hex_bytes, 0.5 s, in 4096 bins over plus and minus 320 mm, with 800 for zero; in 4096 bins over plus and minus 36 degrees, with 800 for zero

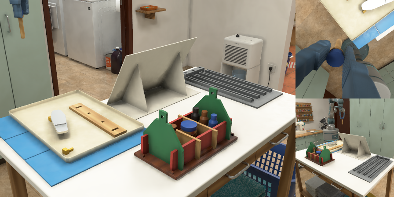R -497 240 1328, -1 100 0, -22 0 -97, 28. Base. Camera 1513, 0 41 91, 100 1 0

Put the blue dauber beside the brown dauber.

7FB7FA800800800800FFF81573C81A
